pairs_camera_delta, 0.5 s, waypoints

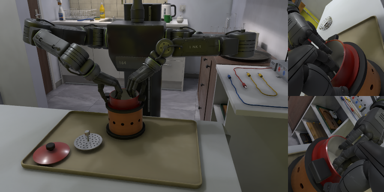R -123 9 842, 7 90 42, 93 -22 30, 20, tips 13 22 104, 18 55 105, 4 55 105, -9 54 102, -23 63 92. L -30 -7 877, -6 92 38, 93 -9 36, 21, tips 13 -22 104, 18 -56 105, 3 -54 105, -10 -54 102, -23 -58 92. Base. Camera 503, 0 -91 -41

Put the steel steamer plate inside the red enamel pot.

R: position x=-6 y=-36 z=-24 rotation rx=+0.0 ry=+1.8 rz=+1.1 grip=+7 thumb thumb_x=-1 thumb_y=-4 thumb_z=+0 index index_x=-1 index_y=+4 index_z=+1 middle middle_x=-1 middle_y=+4 middle_z=+0 ring ring_x=-1 ring_y=+5 ring_z=+0 little little_x=+0 little_y=-1 little_z=+0 | L: position x=+11 y=-37 z=-26 rotation rx=+0.0 ry=+0.6 rz=+0.0 grip=+7 thumb thumb_x=+0 thumb_y=+3 thumb_z=+0 index index_x=+0 index_y=-4 index_z=+0 middle middle_x=+0 middle_y=-5 middle_z=+0 ring ring_x=+0 ring_y=-6 ring_z=+0 little little_x=+0 little_y=-3 little_z=+0 | base forward=+0 left=+0 turn_left=+0.0
